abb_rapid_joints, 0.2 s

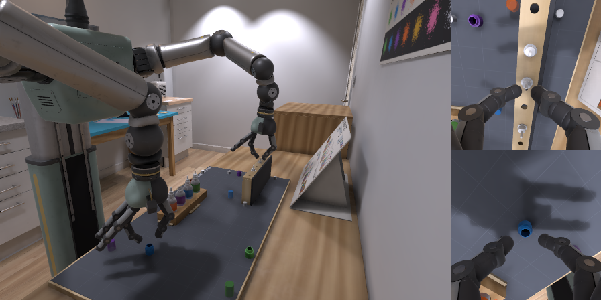R joints 105 39 -127 114 -62 1 -68, 455 -219 70, -3 -2 -100, -65 -76 4, 28, tips 0 -24 145, 23 103 129, 0 22 146, -23 102 130. L joints 110 32 -127 84 -67 22 -40, 593 261 144, -5 -1 -100, 100 0 -5, 10, tips 0 15 144, 23 -103 129, 0 -12 146, -23 -102 129. Torso joints 748. Base. Camera 815 -634 440, -36 89 -29, 92 38 2
T_ROB_R: MoveAbsJ [105.2,38.8,-126.7,114.4,-62.3,0.9,-67.6], vmax, fine, tool0;
T_ROB_R: g_MoveTo 28.2;
T_ROB_R: Set_thumb [0.0,-23.7,145.1];
T_ROB_R: Set_index [23.0,102.5,129.2];
T_ROB_R: Set_middle [0.0,22.2,146.5];
T_ROB_R: Set_ring [-23.0,102.2,129.5];
T_ROB_L: MoveAbsJ [109.8,32.0,-126.9,83.5,-67.3,21.8,-40.0], vmax, fine, tool0;
T_ROB_L: g_MoveTo 9.5;
T_ROB_L: Set_thumb [0.0,14.8,144.4];
T_ROB_L: Set_index [23.0,-102.7,129.1];
T_ROB_L: Set_middle [0.0,-12.4,145.6];
T_ROB_L: Set_ring [-23.0,-102.3,129.3];
Set_torso [748.4];
Set_base [0.0,0.0,0.0];

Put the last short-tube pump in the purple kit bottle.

T_ROB_R: MoveAbsJ [105.1,38.8,-126.8,114.4,-62.2,0.8,-67.6], vmax, fine, tool0;
T_ROB_R: g_MoveTo 28.3;
T_ROB_R: Set_thumb [0.0,-23.9,145.1];
T_ROB_R: Set_index [23.0,102.3,129.9];
T_ROB_R: Set_middle [0.0,22.3,146.4];
T_ROB_R: Set_ring [-23.0,102.3,129.4];
T_ROB_L: MoveAbsJ [108.7,32.2,-126.3,83.4,-67.2,20.8,-40.1], vmax, fine, tool0;
T_ROB_L: g_MoveTo 11.9;
T_ROB_L: Set_thumb [0.0,15.8,144.3];
T_ROB_L: Set_index [23.0,-103.0,128.6];
T_ROB_L: Set_middle [0.0,-14.2,146.4];
T_ROB_L: Set_ring [-23.0,-102.8,128.7];
Set_torso [749.6];
Set_base [0.0,-0.1,0.0];
